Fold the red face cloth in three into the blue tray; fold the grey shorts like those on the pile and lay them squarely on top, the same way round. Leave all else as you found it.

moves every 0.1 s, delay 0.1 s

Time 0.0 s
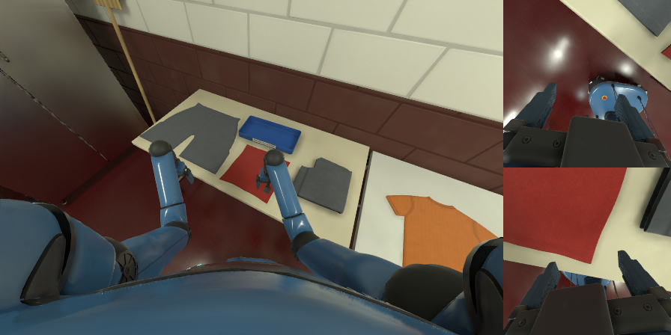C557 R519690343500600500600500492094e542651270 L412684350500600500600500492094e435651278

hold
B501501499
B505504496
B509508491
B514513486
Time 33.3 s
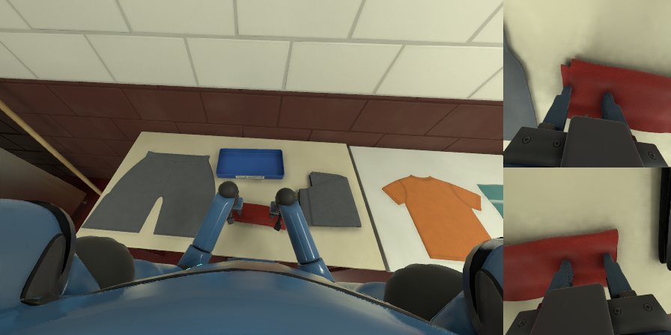C557 R530708312500600501599500487049e553657236 L476708319500600500599500487050e445657246

R500504500
R500504500499500501495 L500504500499500500495
hold
hold
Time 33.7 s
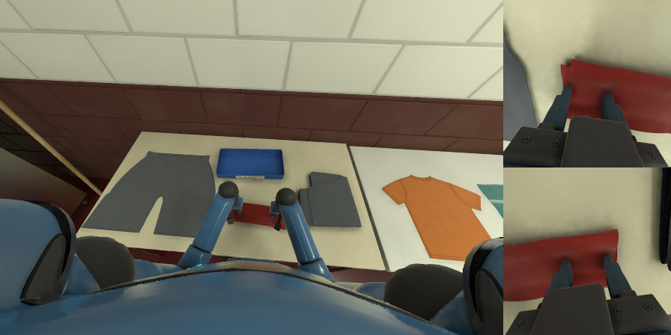C557 R530708312500600501599500487045e553657236 L476708320500600500599500487050e445657246

hold
hold
hold
R500504500499500499494 L500503500500500501495
R499504500 L501503500
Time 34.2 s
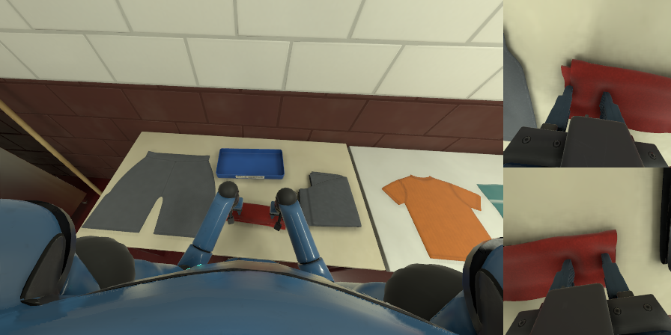C557 R530708313500600500599500487040e553657237 L476708320500600500599500487041e445657246

R498503500500500500494 L502504500499500500494
R497503500 L503504499
R497504500499500500495 L502503499500500500494
R497504500 L503504499
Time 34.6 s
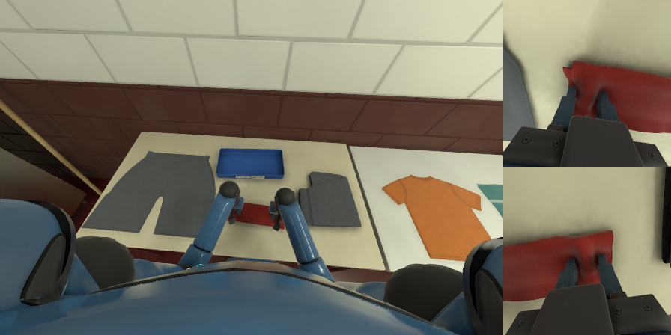C557 R529708313500600501599500487030e553657237 L477708319501600500599499486031e445657247

R498504500499500500494 L503504500499500501494
R497504500 L503504500
R497504500500500500494 L502504499500500500494
R497504500 L503504499
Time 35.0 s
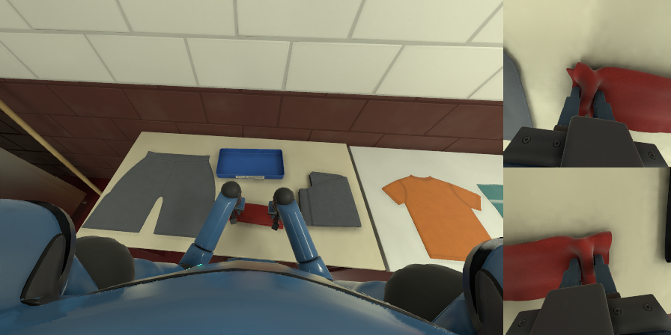C557 R528708313500600500599500487021e553657237 L479708319500600500599500486021e446657247

R497504500499500500493 L502504499499500500492
R497504501 L503504499
R497504501499500500492 L503504500499500500492
R496504501500500500492 L503504500500500500492
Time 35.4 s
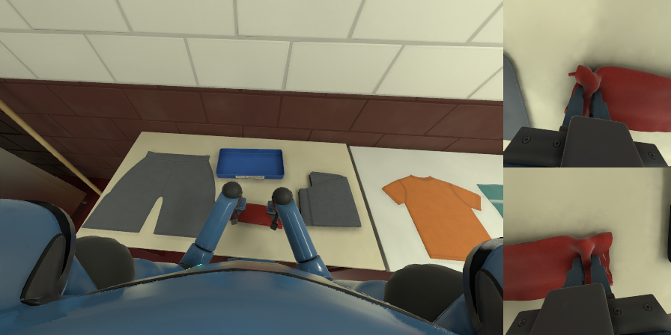C557 R527708313500600500599500487012e553657238 L480708319500600500599500486014e446657247

R497504500500500501494 L503505499500500500493
R498504500500500501494 L502504499499500500493
R499504500499500500494 L501504500499500500494
L501505500
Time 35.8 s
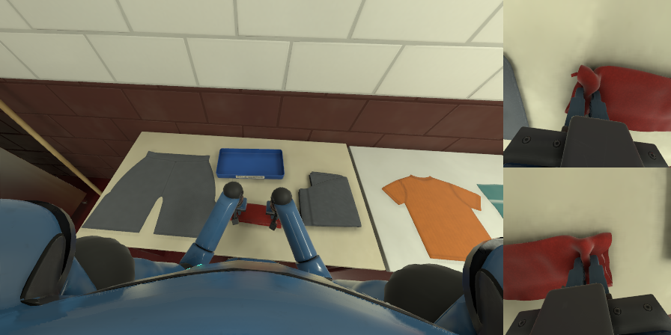C557 R526708313500600501599500486011e553657238 L480708319500600500599500487013e446657248

hold
hold
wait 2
R500499500 L501500500
R500494500 L501495500
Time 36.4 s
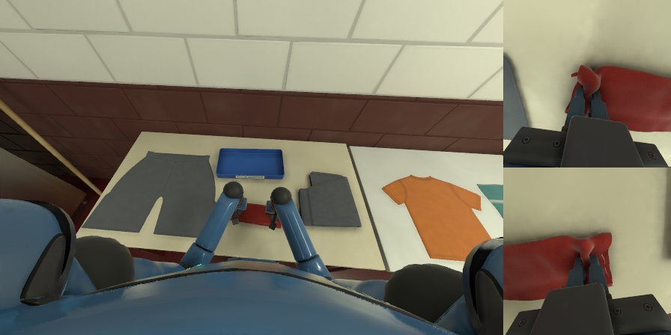C557 R526708313501600500599499486011e553657239 L480707319500600500599500487013e446657248

R500490501 L500491500
R500487501 L500487501
R500483504501500500500 L500483504501500500500
R500481508502500500500 L500480507502500500500
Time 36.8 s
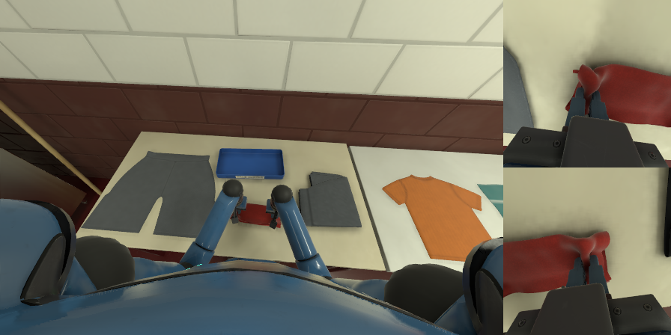C557 R526702313500600500599500487011e552657239 L481702319500600500599500487012e446657248

R499479513504499500500 L499479512503500499500
R499478518504499499500 L499479517504499499500
R499480521504499499500 L499481520505499500500
R498483523504499499500 L498482523505499500500
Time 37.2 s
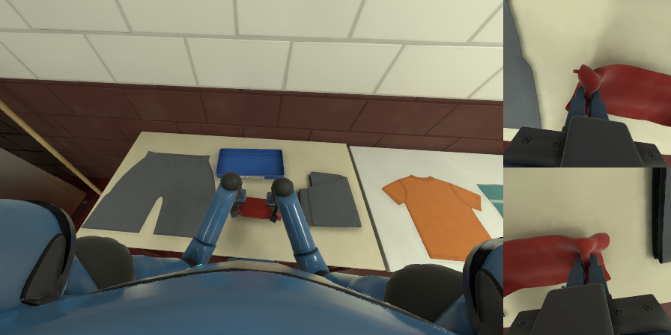C557 R525692321501600506599500488011e550657245 L480693326501600506599500487012e448657253

R498485527504499500500 L497485526504499500500
R498487531503499500500 L498488529503499500500
R497489537503498500500 L497490534502498500500
R496491542503498499500 L496491539502498500500
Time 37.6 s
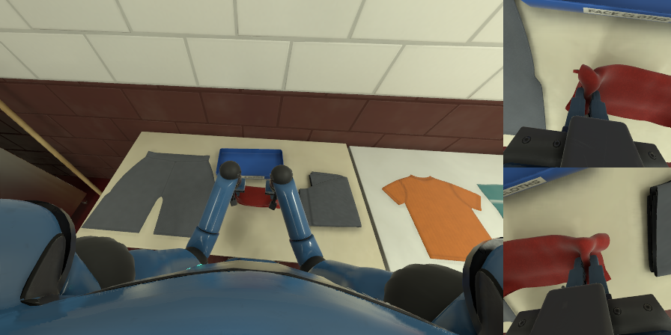C557 R524687332501599510599500489011e548656253 L479687337501599510599500489012e451656259

R496493545503498499500 L496493541503498499500
R496495545502498500500 L496495541503498499500
R495497545503498500500 L495497542503498500500
R495499547503497500500 L495499544503498500500
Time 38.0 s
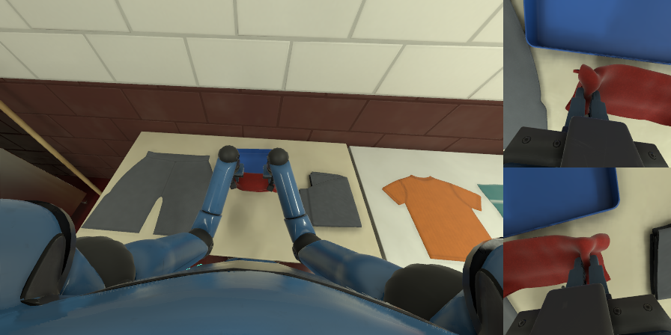C557 R522685354501599514600500492011e543649272 L477685357501599514600500492012e454651276

R495500548503498500500 L494500545503497500500
R494500548503498500500 L494500545503498500500
R494501543503498500500 L494500540503498500500
R495501536503498500500 L495501534
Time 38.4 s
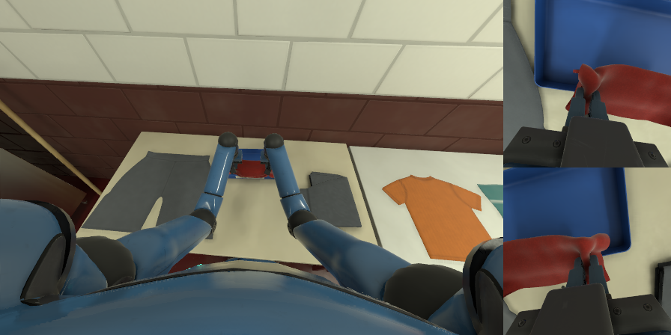C557 R520685373501599517600500495011e540643285 L475685375501599517600500495012e456646287

R496502528 L496502527502498500500
R497503523502499500500 L497503521
R497506519502499500500 L498507517502499500500
R498509516502499500500 L498509515
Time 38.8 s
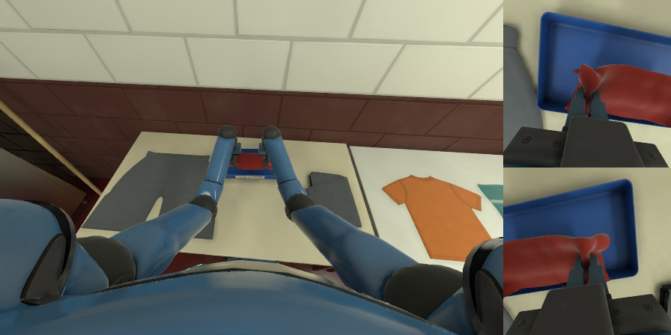C557 R519686385501598519600500497011e538635295 L473686386501598519600500497012e456641297

R498511512 L498511512
R499511508 L499511508501499500500
R499507504 L499507503
R500502501
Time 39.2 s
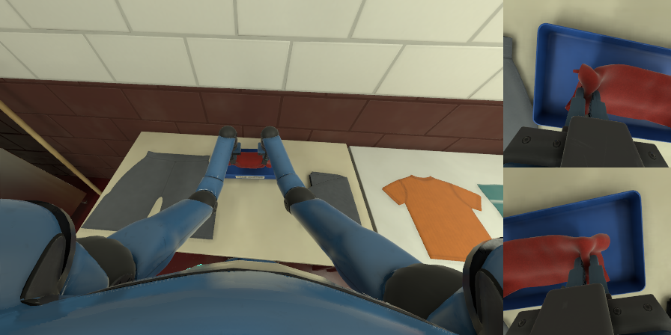C557 R518691390501598520600500497011e537630300 L473691391500598520600500497012e456638300

L500499499
R500499498500499500500
R500499499
hold
